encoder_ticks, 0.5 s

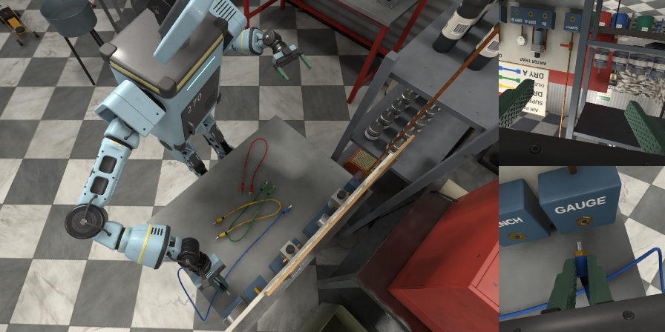R joints 54 79 -70 98 35 -37 65, 488 -546 66, 64 -19 -75, -29 -96 0, 14. L joints -21 26 38 136 -88 45 -49, 350 353 234, 86 -48 -15, 50 87 8, 110. Torso joints 497. Base. Camera 607 -501 1096, -23 37 -90, 87 48 -3
2668,2952,1251,3167,2446,1630,2790,14,1810,2343,2475,3600,1050,2562,1488,110,497,0,0,2048

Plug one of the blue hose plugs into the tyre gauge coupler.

2685,2932,1252,3107,2497,1652,2725,0,1810,2343,2475,3600,1050,2562,1488,110,497,0,0,2048
